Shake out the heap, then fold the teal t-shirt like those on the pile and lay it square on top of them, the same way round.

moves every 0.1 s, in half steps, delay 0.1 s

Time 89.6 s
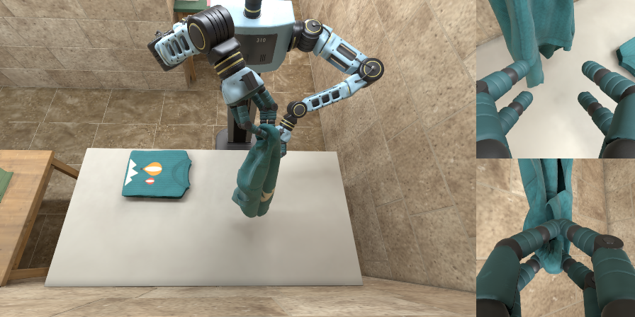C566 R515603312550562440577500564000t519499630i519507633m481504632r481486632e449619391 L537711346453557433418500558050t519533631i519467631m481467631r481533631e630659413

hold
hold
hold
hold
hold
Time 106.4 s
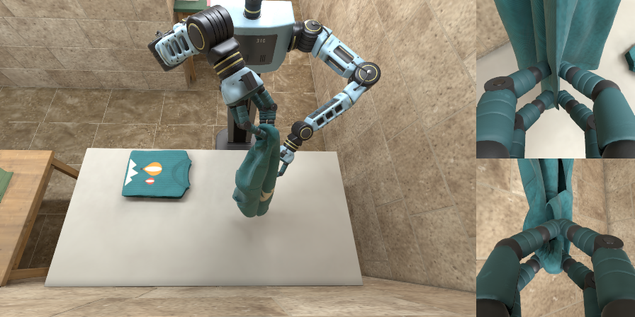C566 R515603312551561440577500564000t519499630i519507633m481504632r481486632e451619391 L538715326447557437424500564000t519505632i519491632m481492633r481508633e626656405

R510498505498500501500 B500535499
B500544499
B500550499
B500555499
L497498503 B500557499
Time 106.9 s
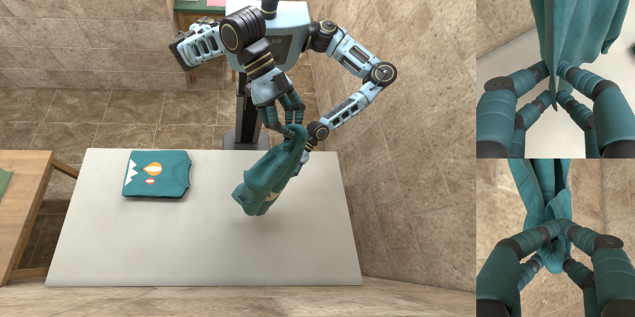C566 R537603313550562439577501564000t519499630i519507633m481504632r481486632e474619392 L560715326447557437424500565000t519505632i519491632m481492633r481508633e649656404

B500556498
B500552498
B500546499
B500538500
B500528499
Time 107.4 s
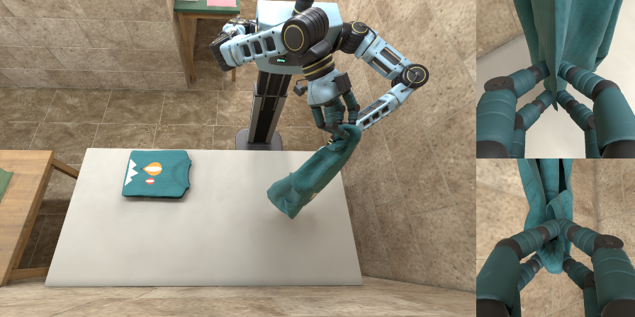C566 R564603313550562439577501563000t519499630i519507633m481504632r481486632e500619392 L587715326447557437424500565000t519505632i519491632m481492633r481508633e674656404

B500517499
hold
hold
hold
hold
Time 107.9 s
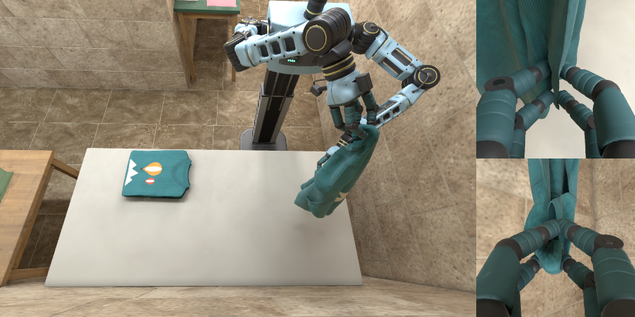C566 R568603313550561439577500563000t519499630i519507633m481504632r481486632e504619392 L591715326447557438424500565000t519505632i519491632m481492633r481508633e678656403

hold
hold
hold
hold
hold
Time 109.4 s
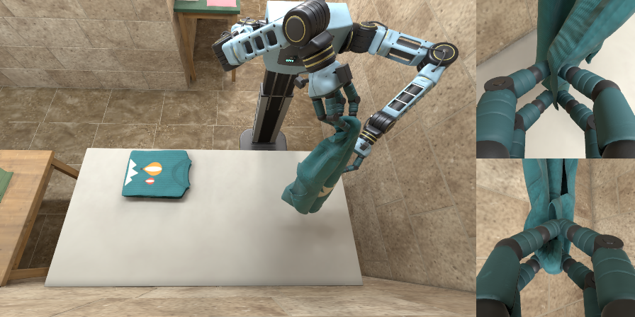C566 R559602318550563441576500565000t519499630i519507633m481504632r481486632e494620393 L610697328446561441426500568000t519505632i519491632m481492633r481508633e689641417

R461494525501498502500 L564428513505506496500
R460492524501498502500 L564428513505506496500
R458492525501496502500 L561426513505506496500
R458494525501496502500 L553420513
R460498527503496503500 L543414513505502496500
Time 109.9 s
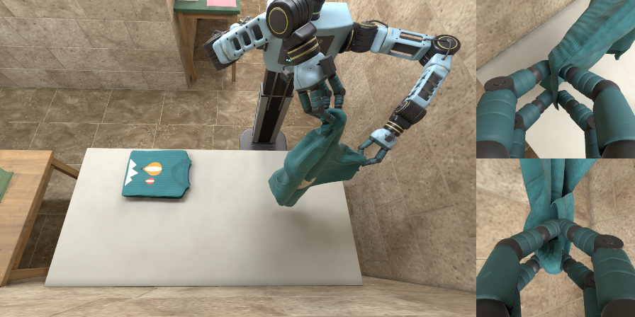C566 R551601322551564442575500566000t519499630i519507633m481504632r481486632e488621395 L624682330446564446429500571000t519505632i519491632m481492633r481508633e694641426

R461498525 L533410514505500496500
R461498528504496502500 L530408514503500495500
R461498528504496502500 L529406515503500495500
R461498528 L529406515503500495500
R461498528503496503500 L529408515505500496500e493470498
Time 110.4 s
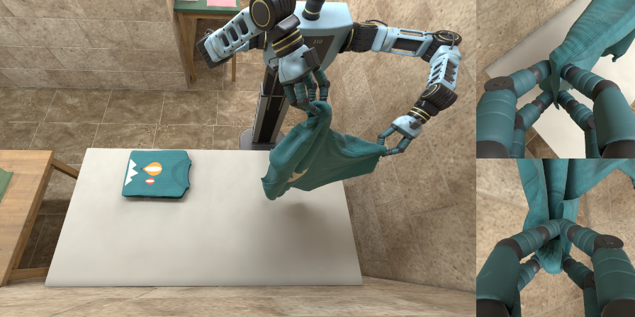C566 R543601327551566445573500568000t519499630i519507633m481504632r481486632e483622397 L631664332447567447430500571000t519505632i519491632m481492633r481508633e694639429

R462498527 L529408515506500495500
R462500527503496503500 L527406513
R462498527503496503500 L526406515505500496500
R461498525504498502500 L517410514505500496500
R461498525504498502500 L509414513503500495500
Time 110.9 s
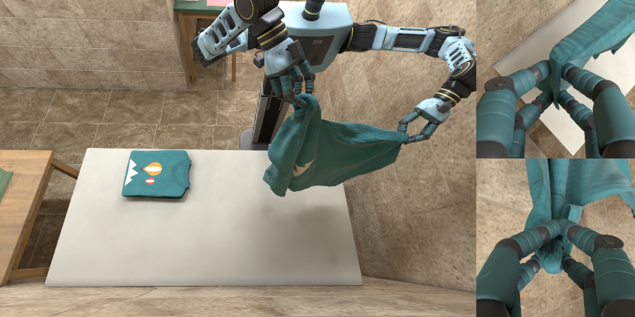C566 R536601332551568447571500570000t519499630i519507633m481504632r481486632e478623400 L637645334449570450430500571000t519505632i519491632m481492633r481508633e693633428

R463498524503500503500 L502416514503500495500
R463500524503500503500 L498416513503500495500
R463498524503500503500 L496416514505500496500
R464498523503500503500 L498422513505500496500
R476498518 L498444510
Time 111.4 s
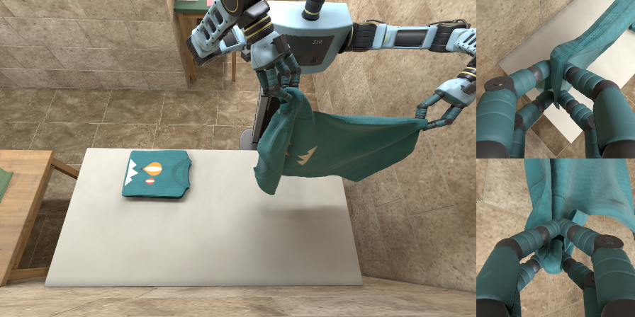C566 R528601337550570449571500570000t519499630i519507633m481504632r481486632e474624402 L638628337452573452430500571000t519505632i519491632m481492633r481508633e689626425

R486498512501500502500
hold
hold
L501498504
hold
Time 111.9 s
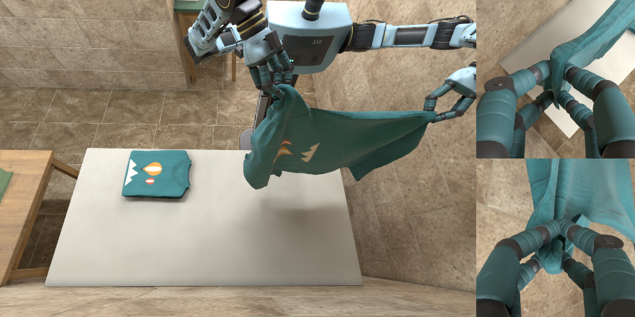C566 R526601338550571450571500570000t519499630i519507633m481504632r481486632e473624403 L638623337452574453430500571000t519505632i519491632m481492633r481508633e687624424

hold
hold
R500498506
hold
hold
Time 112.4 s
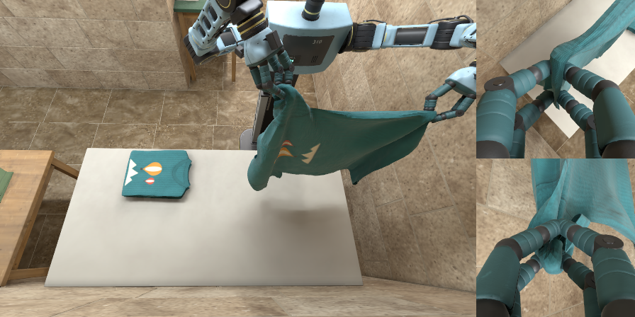C566 R526601338550571450571500570000t519499630i519507633m481504632r481486632e473624403 L638623337452574453430500571000t519505632i519491632m481492633r481508633e687624424

hold
hold
hold
hold
hold
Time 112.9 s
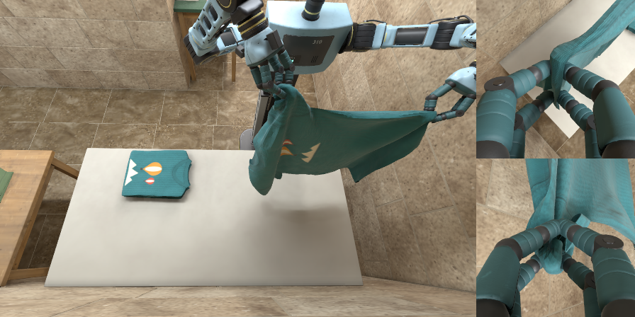C566 R526601338550571450571500570000t519499630i519507633m481504632r481486632e473624403 L638623337452574453430500571000t519505632i519491632m481492633r481508633e687624424

hold
hold
hold
hold
hold
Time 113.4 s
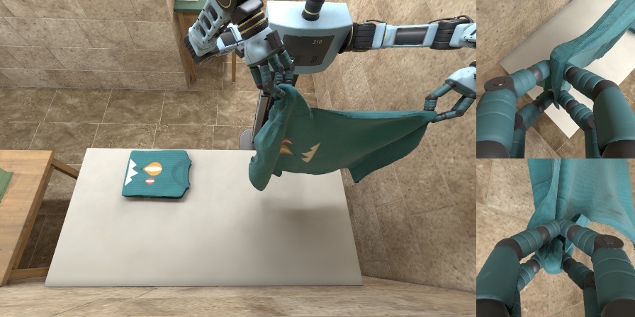C566 R526601338550571450571500570000t519499630i519507633m481504632r481486632e473624403 L638623337452574453430500571000t519505632i519491632m481492633r481508633e687624424

hold
hold
hold
hold
hold
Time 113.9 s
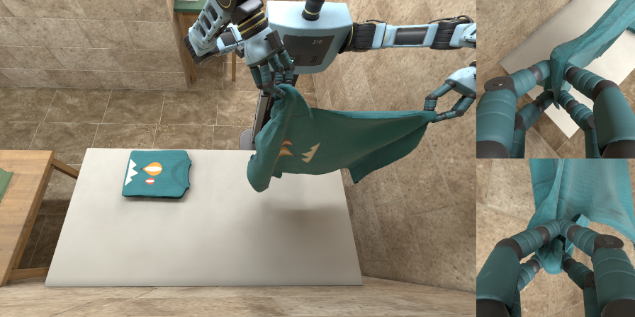C566 R526601338550571450571500570000t519499630i519507633m481504632r481486632e473624403 L638623337452574453430500571000t519505632i519491632m481492633r481508633e687624424

hold
hold
hold
hold
hold
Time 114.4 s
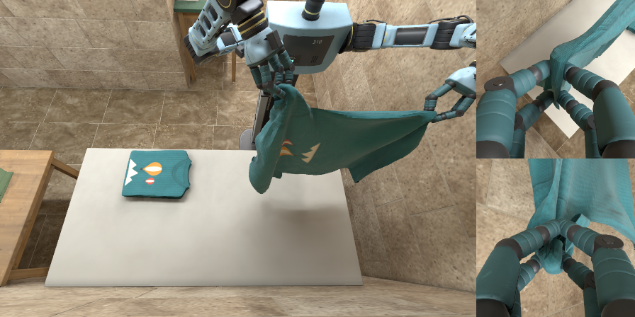C566 R526601338550571450571500570000t519499630i519507633m481504632r481486632e473624403 L638623337452574453430500571000t519505632i519491632m481492633r481508633e687624424

hold
hold
hold
hold
hold
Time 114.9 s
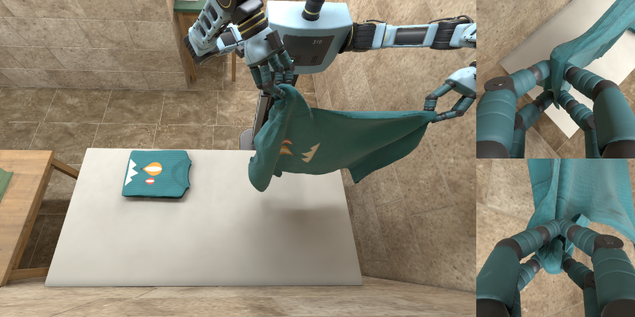C566 R526601338550571450571500570000t519499630i519507633m481504632r481486632e473624403 L638623337452574453430500571000t519505632i519491632m481492633r481508633e687624424

hold
hold
hold
hold
hold
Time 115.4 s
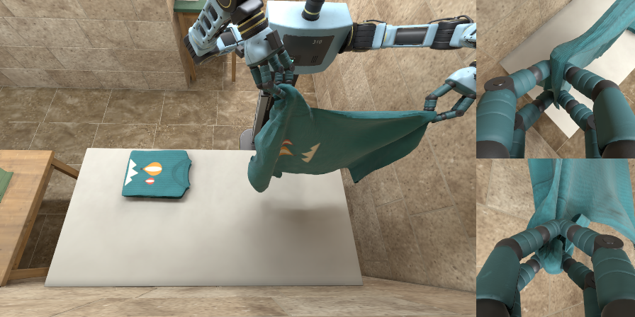C566 R526601338550571450571500570000t519499630i519507633m481504632r481486632e473624403 L638623337452574453430500571000t519505632i519491632m481492633r481508633e687624424

hold
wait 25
R490460503 L507460505e485476495
R484424503 L515424505e471458485
R484400503 L515398505e459446480
R493418501 L510416502
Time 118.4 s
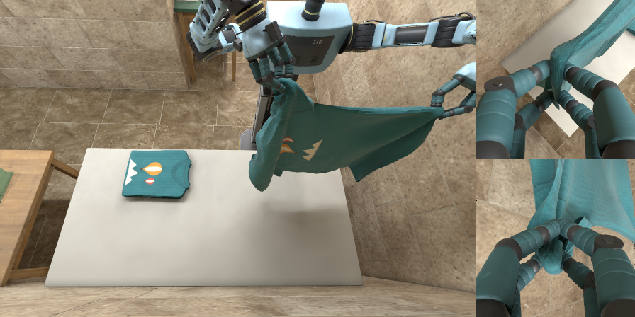C566 R525592338550571450571500571000t519499630i519507633m481504632r481486632e479617403 L640614337452574453430500571000t519505632i519491632m481492633r481508633e684619422

R497516479 L503516479
R499626453 L499628453
R497658450 L498658449
R495612467 L495610467
R496482530 L495480528e506492516
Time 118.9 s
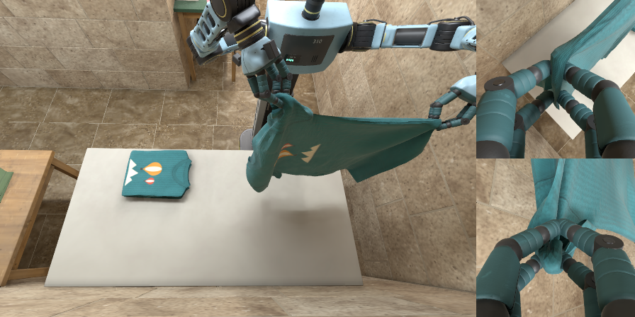C566 R524606330549571450571500570000t519499630i519507633m481504632r481486632e474626401 L640629330452574453430500571000t519505632i519491632m481492633r481508633e686625421

R498352602 L499350601e487446527
R502320625 L501318623
R504374597 L501372597
R504512505 L500510506
R500646405 L499646406
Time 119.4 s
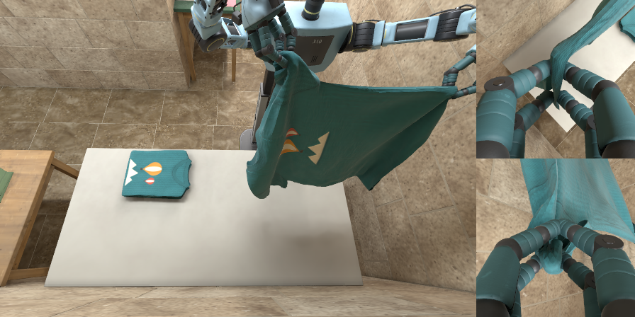C566 R525585347550570449571501570000t519499630i519507633m481504632r481486632e479613405 L640607346452574452430501571000t519505632i519491632m481492633r481508633e685617425

R495682375 L495682375
R494632407 L496630409
R496492495 L496488495e497490503
R499350588 L502350588e480442517
R502312622 L502314619
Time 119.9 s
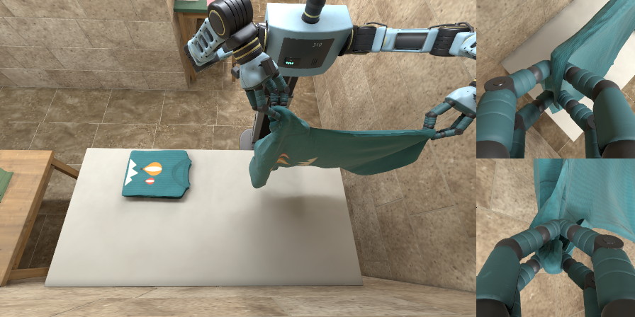C566 R524600331550571450571499570000t519499630i519507633m481504632r481486632e475622402 L640622331452575454430499571000t519505632i519491632m481492633r481508633e686622422

R504368597 L501368594
R502494527500500500500 L501490526
R499604459 L497600460
R495632436 L495630439
R495594457 L495592457
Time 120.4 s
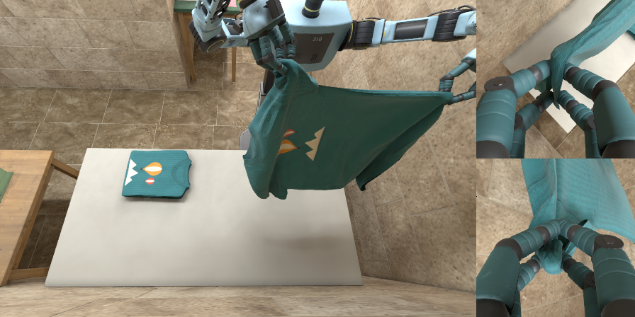C566 R525596340550571449571500570000t519499630i519507633m481504632r481486632e475621403 L640618339452574453430500571000t519505632i519491632m481492633r481508633e686622424

L498538491
R500504521
hold
hold
hold
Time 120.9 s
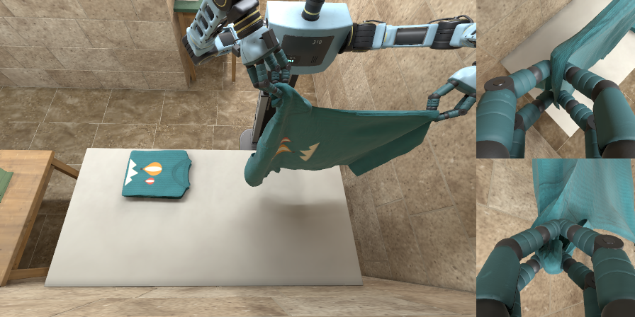C566 R525600340550570450571500570000t519499630i519507633m481504632r481486632e472624403 L640623339452574452430500571000t519505632i519491632m481492633r481508633e688624425

L498504489502500499500
L497502490
R497500500
hold
B497500500
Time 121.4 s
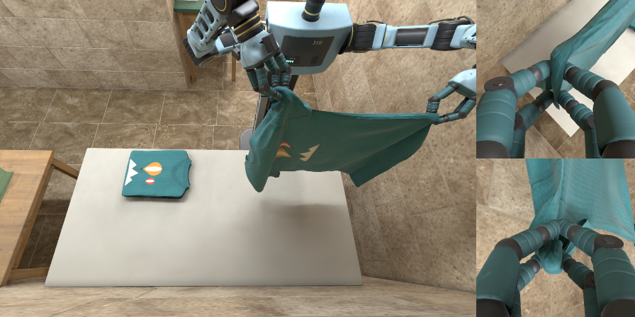C566 R524601337550571450571500570000t519499630i519507633m481504632r481486632e473624403 L640624337453575453430500571000t519505632i519491632m481492633r481508633e688624424

B489500500
B477500500
B465500500
B454500500
B444500501
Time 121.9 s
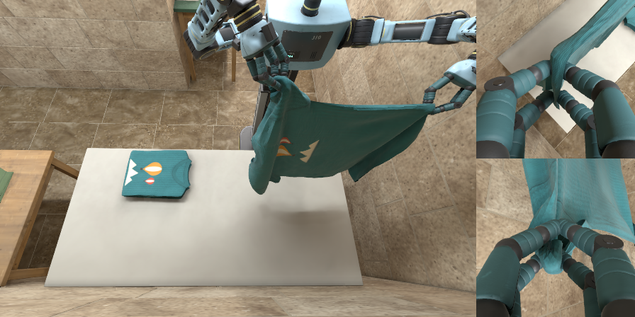C566 R524601351550571450571500570000t519499630i519507633m481504632r481486632e473624417 L640623351453575453430500571000t519505632i519491632m481492633r481508633e688624438

B439500501
B436500500
B434500500
B434500500
B437500501
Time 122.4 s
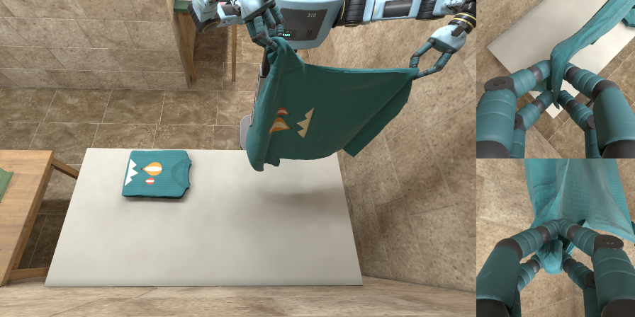C566 R525601385550571450571500571000t519499630i519507633m481504632r481486632e473624451 L641623385453575453430500571000t519505632i519491632m481492633r481508633e688624472

B442500500
B449500500
B458500500
B469500501
B481500500
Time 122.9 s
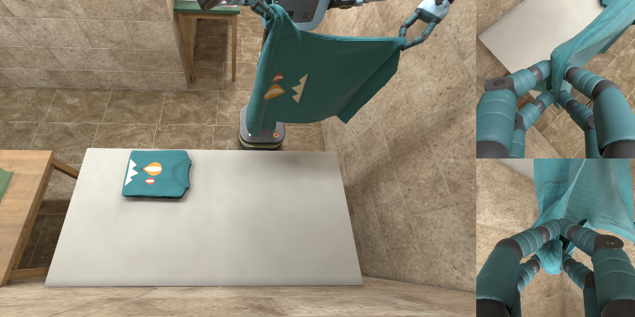C566 R525600412550571450571500571000t519499630i519507633m481504632r481486632e473624475 L641623412453574453429500571000t519505632i519491632m481492633r481508633e688624497

L499502493
hold
hold
hold
hold
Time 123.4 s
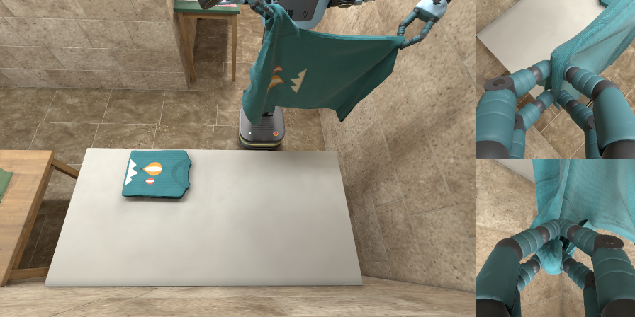C566 R525601411550571450571499571000t519499630i519507633m481504632r481486632e473624477 L641624411453575453429500571000t519505632i519491632m481492633r481508633e688624499

hold
hold
hold
hold
L499500498
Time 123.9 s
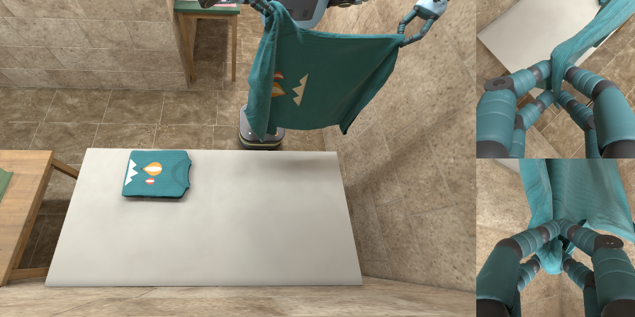C566 R525601413550571450571500571000t519499630i519507633m481504632r481486632e473624477 L641623413453574453429500571000t519505632i519491632m481492633r481508633e688624499

R498500501 L498500501
R498504507e502506499 L500504506e499506498
R499512508e502516499 L499512508e499516498
R498524507e502528499 L498524507e497526497
R498536504e503538497 L498536504e497538497
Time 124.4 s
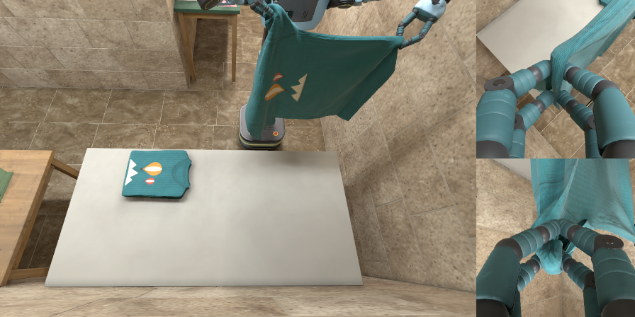C566 R525603413550571450571500571000t519499630i519507633m481504632r481486632e473626477 L641625413453574453429500571000t519505632i519491632m481492633r481508633e688626499

R498548501e502548499 L498548501e497548497
R498560501e499558498 L500558500e500556497
R500566503e494562500 L500564503e503560500
R498560504e497560500 L500560503e502558499
R500558506e499558498 L500558506e500556500
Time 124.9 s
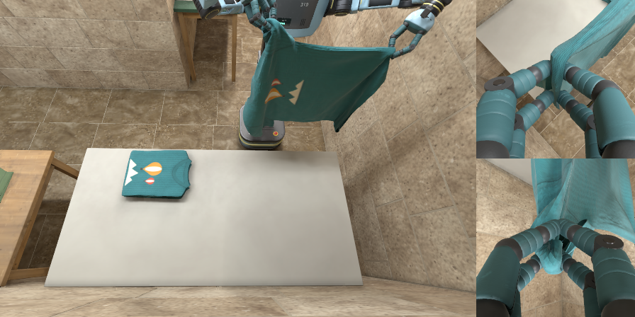C566 R525615413550571450571500571000t519499630i519507633m481504632r481486632e472638478 L641637412453575453429500571000t519505632i519491632m481492633r481508633e689637500

R500554506e502556499 L500554506e499554498
R498556504e502556499 L498556504e499554498
R500556503e502556499 L500556503e497556497
R498556501e502558499 L498556501e497558497
R498554504e503556497 L500552503e497556497
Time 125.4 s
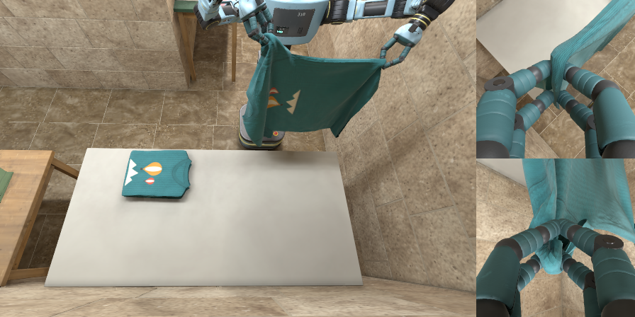C566 R525627413550571450571500571000t519499630i519507633m481504632r481486632e472649478 L641649412453575453429500571000t519505632i519491632m481492633r481508633e689649500

R498554504e503556497 L498554504e497556497
R498556504e502558499 L498556504e499556498
R498554504e503556497 L498554504e497556497
R498554504e502556499 L500554503e497556497
R500556503e502556499 L500554503e499556496
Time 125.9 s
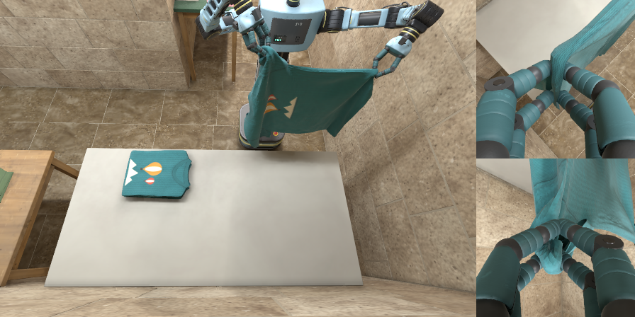C566 R525638413550571450571500571000t519499630i519507633m481504632r481486632e472661478 L641660412453575453429500571000t519505632i519491632m481492633r481508633e689660500

R500554503e502554499 L500554503e499554498
R500554503e502554499 L498554504e499554498
R498552504e502554499 L498552504e499554498
R498552504e502554499 L498552504e497554497
R498554504e502556499 L500554503e497556497
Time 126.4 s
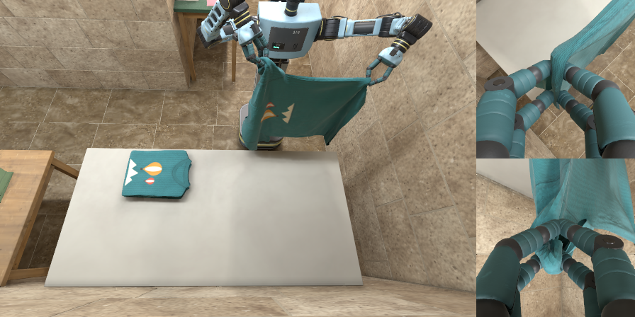C566 R525650413550571450571500571000t519499630i519507633m481504632r481486632e472672478 L641672412453575453429500571000t519505632i519491632m481492633r481508633e689672500

R498554504e503556497 L500554503e497556497
R500556503e503558497 L500556503e499556498
R500554503e503556497 L500554503e497556497
R500554503e502556499 L500554503e497556497
R498552504e504554499 L498550504e497554497
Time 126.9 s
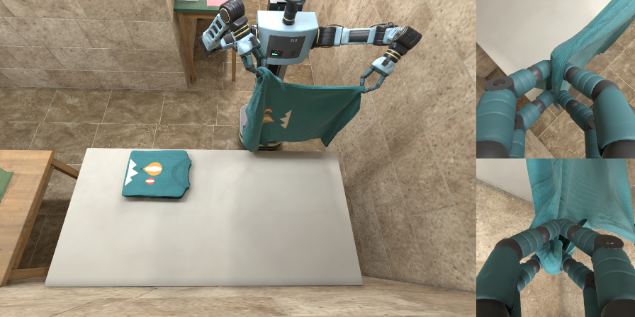C566 R525661413550571450571500571000t519499630i519507633m481504632r481486632e472684478 L641683412453575453429500571000t519505632i519491632m481492633r481508633e689683500

R498544504e509550498 L498544504e495552494
R498534504e509540498 L498534504e495542494
R500522503e506526498 L500522503e496528495
R500512503 L500512503
hold
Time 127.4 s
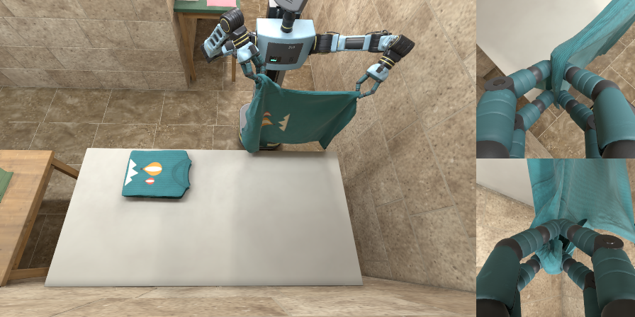C566 R525668413550571450571500571000t519499630i519507633m481504632r481486632e473691477 L641690412453575453430500571000t519505632i519491632m481492633r481508633e688691499

hold
hold
hold
hold
hold
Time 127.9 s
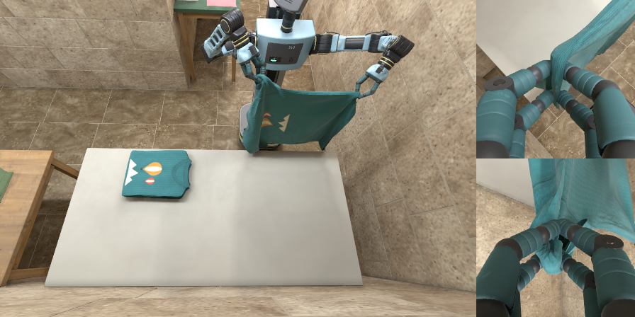C566 R525668413550571450571500571000t519499630i519507633m481504632r481486632e473692477 L641691412453575453429500571000t519505632i519491632m481492633r481508633e688691499

hold
hold
hold
hold
hold
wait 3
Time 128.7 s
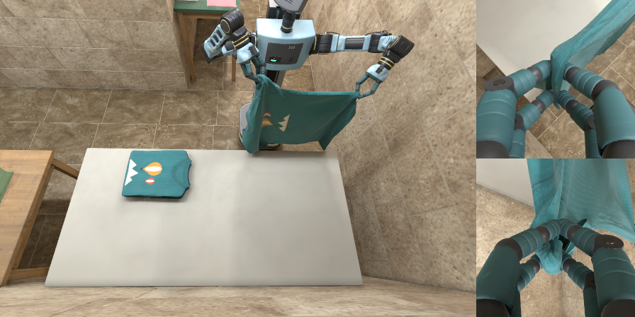C566 R525668413550571450571500571000t519499630i519507633m481504632r481486632e473692477 L641691412453575453429500571000t519505632i519491632m481492633r481508633e688691499

hold
hold
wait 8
R499524511505502506500 L499526511
R500552518512504511500 L500552518502500499500
R501574526517506514500 L500574524503500497500
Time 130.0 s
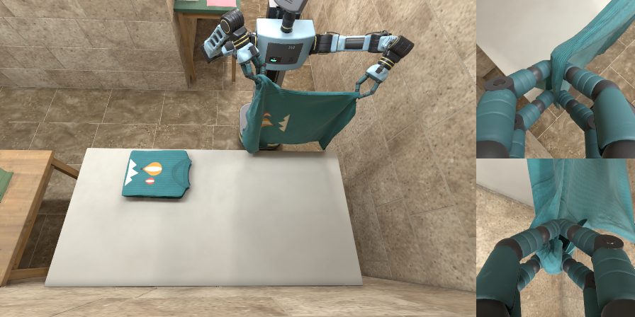C566 R525670413549572451571500570000t519499630i519507633m481504632r481486632e472693478 L641693413453575453429500571000t519505632i519491632m481492633r481508633e690693501

R499580527519506516500 L499580527505500496500
R499582527519506516500 L499584527
R499582527519506516500 L499582527503502497500
R499582527521508516500 L499584527503502497500
R502582527521508516500 L499582527505502496500
